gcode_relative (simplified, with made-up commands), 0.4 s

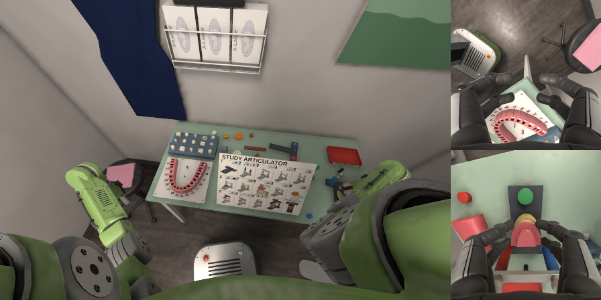R 300 -652 876, 0 0 -100, 40 92 0, 33, tips 18 -26 145, 18 24 145, -18 34 147, -18 -34 147. L 392 424 927, 0 0 -100, 80 60 0, 37, tips 18 26 130, 18 -26 131, -18 -26 130, -18 26 130. Base. Head -7 56. Camera 103 -10 1677, 56 -7 -83, -12 -99 0

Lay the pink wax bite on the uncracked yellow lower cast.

T1 G91 G1 X-0.3 Y0.3 Z-4.1 A0.0 B0.0 C0.0 S33.1
T2 G91 G1 X0.0 Y0.0 Z0.0 A0.0 B0.0 C0.0 S36.3
